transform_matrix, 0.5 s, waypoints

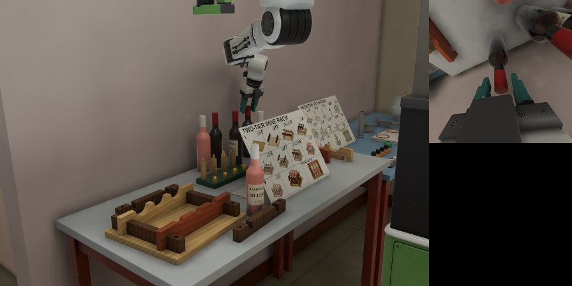R 851 -493 220, 33 -9 -94, 28 96 1, 47. Base. Camera -352 1036 619, 65 -71 -27, -74 -67 -3
matrix: -0.901 0.276 0.333 0.851 0.261 0.961 -0.090 -0.493 -0.345 0.006 -0.938 0.220; gripper: 0.047
base: 0.000 0.000 0.000

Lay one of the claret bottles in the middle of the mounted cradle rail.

matrix: -0.901 0.276 0.334 0.852 0.261 0.961 -0.090 -0.493 -0.346 0.006 -0.938 0.220; gripper: 0.007
